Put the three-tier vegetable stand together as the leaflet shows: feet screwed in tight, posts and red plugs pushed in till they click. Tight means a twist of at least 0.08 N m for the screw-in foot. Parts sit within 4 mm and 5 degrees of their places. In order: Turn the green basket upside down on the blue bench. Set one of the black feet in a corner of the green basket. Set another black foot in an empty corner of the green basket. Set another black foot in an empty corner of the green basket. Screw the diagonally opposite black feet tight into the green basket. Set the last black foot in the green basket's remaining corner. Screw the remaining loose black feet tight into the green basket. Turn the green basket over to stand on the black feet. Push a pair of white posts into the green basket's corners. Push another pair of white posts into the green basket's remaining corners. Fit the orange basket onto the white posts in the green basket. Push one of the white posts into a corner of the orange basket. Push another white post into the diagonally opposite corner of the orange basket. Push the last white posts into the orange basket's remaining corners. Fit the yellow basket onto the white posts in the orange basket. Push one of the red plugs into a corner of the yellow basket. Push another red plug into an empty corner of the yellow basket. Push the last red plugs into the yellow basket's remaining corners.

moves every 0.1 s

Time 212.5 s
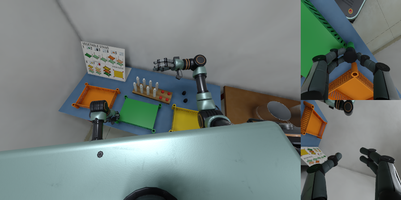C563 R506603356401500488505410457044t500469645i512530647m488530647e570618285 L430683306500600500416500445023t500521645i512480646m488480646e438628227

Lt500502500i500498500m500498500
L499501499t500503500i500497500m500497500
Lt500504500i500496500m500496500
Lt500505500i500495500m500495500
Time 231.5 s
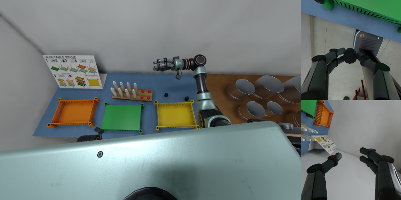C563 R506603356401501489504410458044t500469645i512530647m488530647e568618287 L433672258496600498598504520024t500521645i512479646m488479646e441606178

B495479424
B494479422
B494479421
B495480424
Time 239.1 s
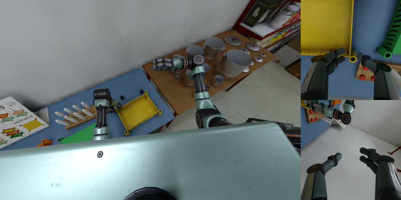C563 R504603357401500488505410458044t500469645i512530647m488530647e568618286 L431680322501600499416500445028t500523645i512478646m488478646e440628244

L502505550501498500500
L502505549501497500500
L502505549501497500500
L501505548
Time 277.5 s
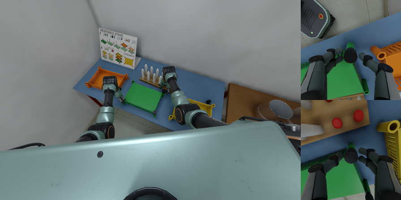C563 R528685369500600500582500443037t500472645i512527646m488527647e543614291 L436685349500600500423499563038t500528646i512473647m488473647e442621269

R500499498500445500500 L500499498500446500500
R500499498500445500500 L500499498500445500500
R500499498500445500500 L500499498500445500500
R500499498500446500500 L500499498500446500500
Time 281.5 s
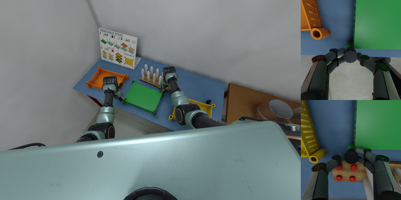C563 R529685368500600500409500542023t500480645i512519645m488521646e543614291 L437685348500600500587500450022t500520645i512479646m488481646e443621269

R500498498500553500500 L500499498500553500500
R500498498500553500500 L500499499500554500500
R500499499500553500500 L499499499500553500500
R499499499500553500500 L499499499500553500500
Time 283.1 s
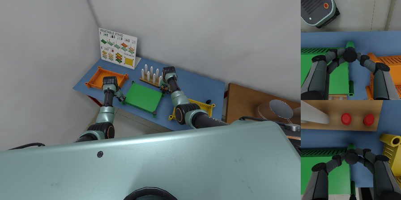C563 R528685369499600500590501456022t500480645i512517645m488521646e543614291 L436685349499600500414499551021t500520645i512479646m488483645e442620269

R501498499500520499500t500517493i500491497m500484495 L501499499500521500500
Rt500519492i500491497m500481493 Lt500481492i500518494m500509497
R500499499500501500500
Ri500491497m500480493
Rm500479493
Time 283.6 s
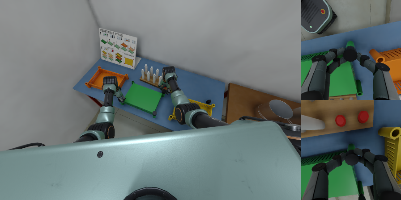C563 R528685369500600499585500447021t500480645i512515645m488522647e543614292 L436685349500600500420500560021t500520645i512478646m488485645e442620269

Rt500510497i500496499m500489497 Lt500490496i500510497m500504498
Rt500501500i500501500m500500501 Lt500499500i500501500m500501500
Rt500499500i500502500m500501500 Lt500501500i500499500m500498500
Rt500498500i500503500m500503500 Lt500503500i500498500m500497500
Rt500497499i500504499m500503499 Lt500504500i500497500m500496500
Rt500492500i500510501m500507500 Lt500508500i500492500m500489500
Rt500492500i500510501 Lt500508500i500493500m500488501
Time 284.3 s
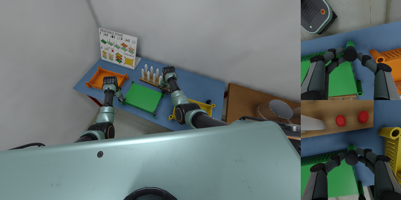C563 R528685369500600500585500447031t500476644i512521645m488527647e543614292 L436685349500600500420500560031t500525645i512474647m488480645e442620269

Rt500494501i500508502m500504500 Li500496500m500491501
Rt500497501i500505501m500501500
hold
Rt500499500
Ri500501500 Lm500499500
hold
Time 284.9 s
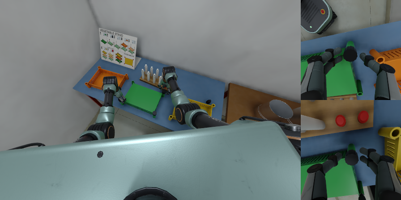C563 R528685369500600500585500447044t500469645i512529647m488530647e543614292 L436685349500600500420500560043t500531645i512470647m488471646e442620269

hold
R500487499 L500486499
R502475498t500504500i500496500m500495500 L500473499500499499500
R514474496501499500500t500505500i500495500 L503472500500493497500
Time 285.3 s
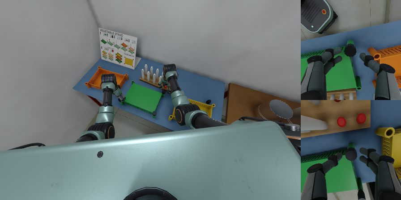C563 R529680369500600500585500447042t500470645i512529647m488529647e543614290 L436680348500600500420500560044t500531645i512470647m488470646e443621269

R528479494i500495500m500495500 L507476501500486495500
R541490492500498500500t500505500i500495500m500495500 L512483503500478491500
R548500491t500503499i500498499m500497499 L514489505499473488500t500500501
R552505490499498500500t500510497i500493498m500492498 L515491505498470487500
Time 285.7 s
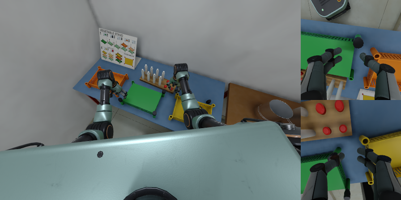C563 R547676366500600500586500449029t500476645i512523646m488523646e553618286 L442672351515599502405514528044t500531645i512470647m488470646e441620270

R551505490500498500500t500503499i500498499m500497499 L515492504497469487500
R551504490500498500500t500507498i500494499m500494498 L515491504496469486500
R551504489500497500500t500496502i500502501m500502501 L514489504495470485500
R550504490t500496502 L513487504493471485500
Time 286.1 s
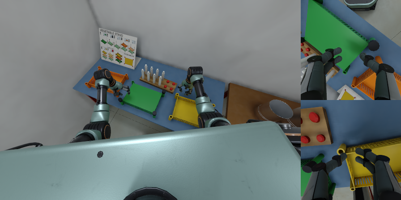C563 R570678362500600500588500453022t500480644i512520645m488519646e570619282 L448668353533594506408534482044t500531646i512470647m488470646e438620270

R550505490500498500500 L513487503491471485500
R551505490500498500500 L513486503490472485500
R551504490500498500500 L513485503489472485500
R551504489500498500500m500501500 L513483502487473484500
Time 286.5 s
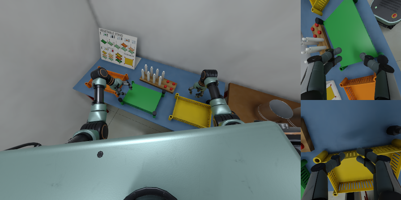C563 R592681358499600500589501455027t500477645i512522646m488521646e586616279 L455662355550586510434545440044t500531646i512470647m488470646e435620270

R551504490500497500500 L512482501486474484500
R551504490 L510481502484475484500
R549504490500498500500 L510481501483476483500
R548504490500498499500 L509479501482477483500
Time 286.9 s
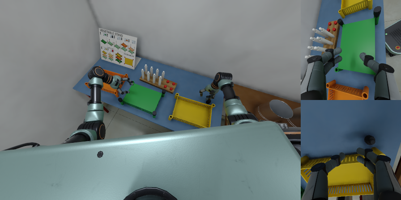C563 R614683354499600499591501458028t500477645i512522646m488522646e598610277 L460653356566574512472539412044t500531646i512470647m488470646e431620270

R545503491501498499500 L509479500481478483500
R535502492501498500500 L508477500480479483500
R524501494 L507477499478480483500
R512500497 L506476499477481482500
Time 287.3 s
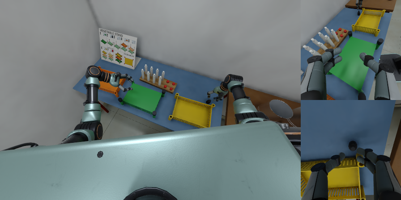C563 R628685351499600500592501460028t500477645i512522646m488522646e604606278 L464643356579560513508511401044t500531646i512470647m488470646e428619270

L505475498477483482500
L504474498476485483500
R499499498 L503474497475486483500
L503474497474487483500
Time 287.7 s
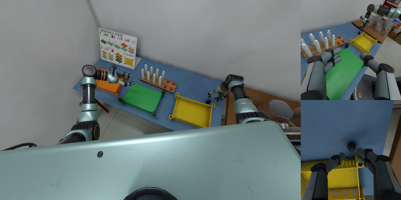C563 R628685351499600500592501460028t500477645i512522646m488522646e604605278 L466633356588545514527475407044t500531646i512470647m488470646e425619270

L502473496473489483500
L501472496473491483500
L499471495472492483500
L498471495471493483500
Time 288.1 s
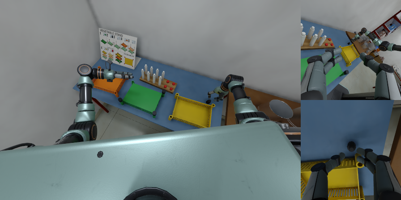C563 R628685351499600500592501460028t500477645i512522646m488522646e604605278 L467621355595527512528434430044t500531646i512470647m488470646e422618270

R499498499 L498471494470495483500
L497471494471497484500
L496471494471498484500
L496476494475498486500
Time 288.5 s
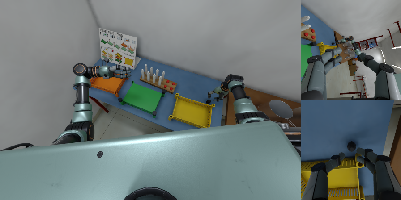C563 R628685351499600500592501460028t500477645i512522646m488522646e604605278 L466607352599506510509404472044t500531646i512470647m488470646e420618269

L496480494479499489500
L498488496488500493500
L499495498
hold
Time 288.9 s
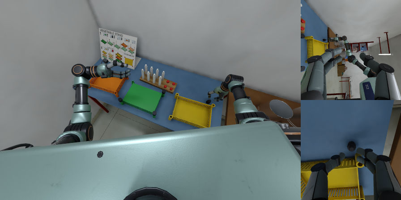C563 R628685351499600500592501460028t500477645i512522646m488522646e604605278 L466603351600500510501401487044t500531646i512470647m488470646e419618268

hold
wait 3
R498498498 L498500498
hold
hold
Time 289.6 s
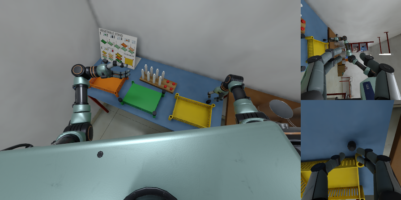C563 R628685351499600500592501460028t500477645i512522646m488522646e605605277 L465603351600500510501401487044t500531646i512470647m488470646e418618268

hold
R500509499500500499500
R501518499
R500519499
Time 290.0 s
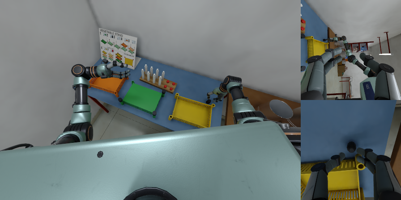C563 R628689351500600500592500460028t500477645i512522646m488522646e603606279 L465603351600500510501401487044t500531646i512470647m488470646e418618268

R499515499t500504500i500497500m500496500
R499511498t500503499i500499500m500498500
R499508499t500506498i500496499m500496499
R499504499t500501500i500501500m500499500
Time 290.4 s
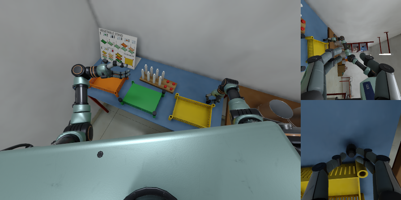C563 R628695351500600500592500460022t500481645i512520646m488520646e600606283 L465603351600500510501401487044t500531646i512470647m488470646e418618268

R500501499t500504499i500498499m500497499
Rt500499501i500499501m500499501
Rt500501500i500499500m500499500
R499498499t500501501i500499501m500499501
Rt500503501i500496501m500496501
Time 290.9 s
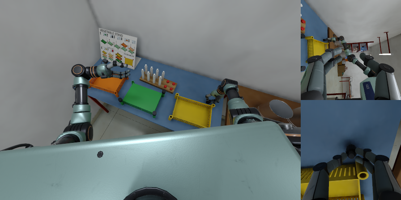C563 R628696351500600500592500460019t500482645i512519646m488518646e599606283 L465603351600500510501401487044t500531646i512470647m488470646e418618268

Rt500503500m500495500
Rt500504500i500495500m500494500
Rt500505500i500494499m500494499
Rt500500501i500497500m500497500
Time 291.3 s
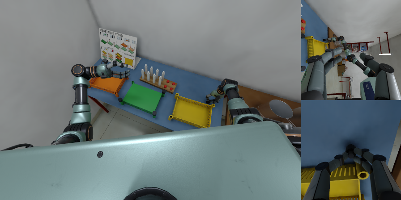C563 R628695351500600500592500460012t500485645i512515647m488513647e600606283 L465603351600500510501401487044t500531646i512470647m488470646e418618268

Rt500503498i500496498m500497498
Rt500507496i500493497m500494497
Rt500511495i500491496m500492496
hold
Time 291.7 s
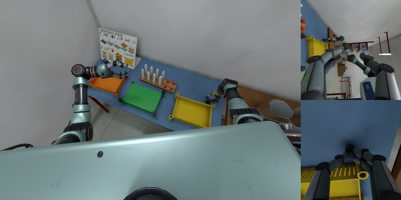C563 R628695351500600500592500460010t500486645i512514647m488512646e600606283 L465603351600500510501401487044t500531646i512470647m488470646e418618268

R499498499
R499493499
R500487499
R500481498t500504499i500494498m500499500
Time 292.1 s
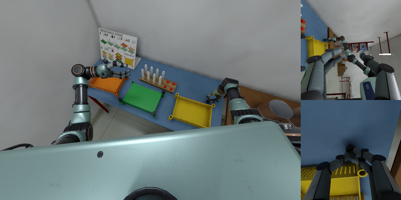C563 R628694351500600500592500460004t500489644i512514646m488507644e601606281 L465603351600500510501401487044t500531646i512470647m488470646e418618268

R499478498m500501501
R499481498i500493498
R499486499t500505498m500500501
R500492499
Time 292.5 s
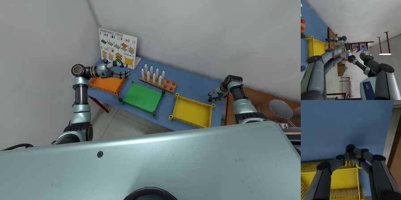C563 R628686351500600500592500460004t500489644i512514647m488507645e604606278 L465603351600500510501401487044t500531646i512470647m488470646e418618268

Rm500499500
hold
hold
R487498503501499503500
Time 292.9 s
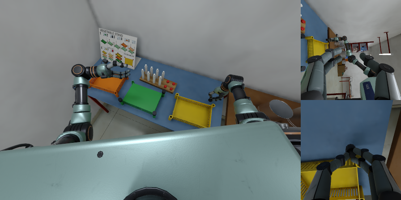C563 R628685351500600500592500460004t500489644i512514647m488507645e605605277 L465603351600500510501401487044t500531646i512470647m488470646e418618268

R474498507502498506500
R461498510503497509500
R454497512504497511500 L499499499
R450496513504497513500
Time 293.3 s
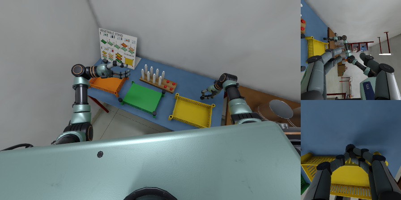C563 R613684355487599504592513464004t500489644i512514647m488507645e601608278 L465603351600500510501401487044t500531646i512470647m488470646e418618268

R450494512503497513500
R449492512504497513500
R450490511504497513500
R450488509504497513500
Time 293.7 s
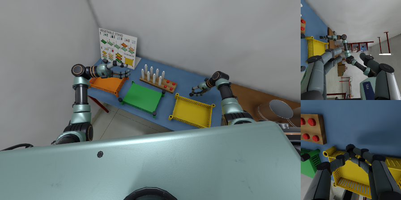C563 R587681362466594509589535470004t500489644i512514647m488507645e596611279 L465603351600500510501401487044t500531646i512470647m488470646e418618268

R450486508504496513500
R451485507503496513500
R452483507503496513500
R451480506504496514500
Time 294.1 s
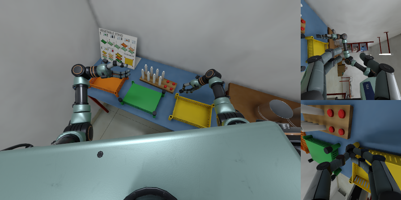C563 R569675365450586510583551476004t500489644i512514647m488507645e590614280 L465603351600500510501401487044t500531646i512470647m488470646e419618268

R451478505504496514500
R452477503504496514500
R453475502504495514500
R455473501503495514500
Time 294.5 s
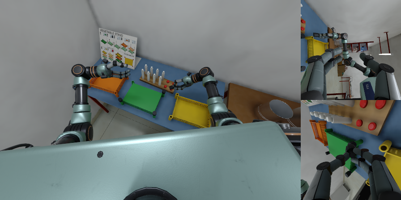C563 R545664367431571511570570486004t500489644i512514647m488507645e583616281 L465603351600500510501401487044t500531646i512470647m488470646e419618268

R456472500503495514500
R458470499504495514500
R459469497504495514500
R459466496504495514500
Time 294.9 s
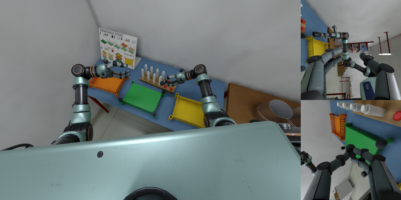C563 R526651367417555508555583495004t500489644i512514647m488507645e577618282 L465603351600500510501401487044t500531646i512470647m488470646e419618268

R461465495503495514500
R462463493503494515500
R464462492504494515500
R466460491504494515500
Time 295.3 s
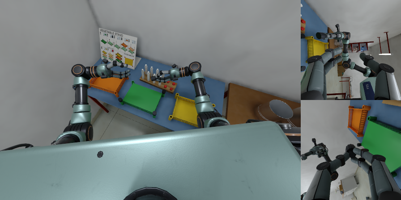C563 R509634364407536503536593504004t500489644i512514647m488507645e570619282 L465603351600500510501401487044t500531646i512470647m488470646e419618268

R468459489504494515500
R470458488504494515500
R472459487504493514500
R474457486505493514500
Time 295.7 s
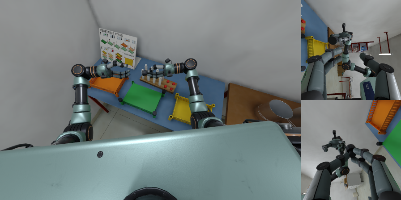C563 R497618359402517496517598511004t500489644i512514647m488507645e562620283 L465603351600499510501401487044t500531646i512470647m488470646e419618268

R478460486504494514500
R483468488503495511500
R489479491502497507500
R495488495501498504500
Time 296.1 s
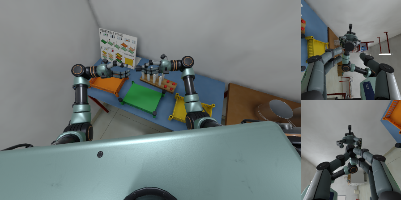C563 R489603354401501490500599517004t500489644i512514647m488507645e556620283 L466603351600499510501401487044t500531646i512470647m488470646e419618268

R499495498
R500498499500500501500
hold
hold
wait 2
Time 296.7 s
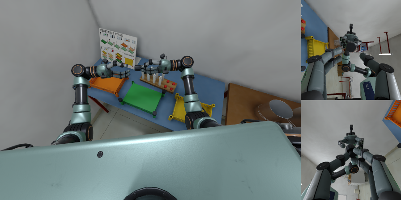C563 R489603354401500489498599517004t500489644i512514647m488507645e555620283 L465603351600499510501401487044t500531646i512470647m488470646e419618268

R501500499
R502500499
hold
hold
hold
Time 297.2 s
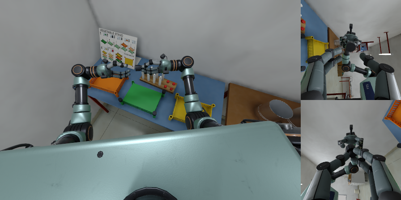C563 R489603354401500489498599516004t500489644i512514647m488507645e556620283 L465603351600499510501401487044t500531646i512470647m488470646e419618268

L510498501499499503500
L520497503499498506500
L524497503500499505500
L522498502500500504500
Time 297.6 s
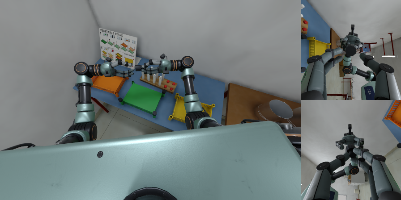C563 R489603354401500489498599516004t500489644i512514647m488507645e556620283 L472602353599505511507401488044t500531646i512470647m488470646e424619269

L519499501
L516500501
L509500500
hold
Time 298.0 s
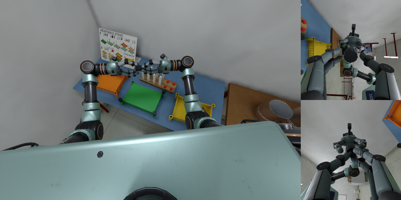C563 R489603354401500489498599516004t500489644i512514647m488507645e556620283 L479603354599507511509401488044t500531646i512470647m488470646e430619270

hold
Lt500495500i500504500m500504500
Lt500487500i500512500m500512500
Lt500487500i500512500
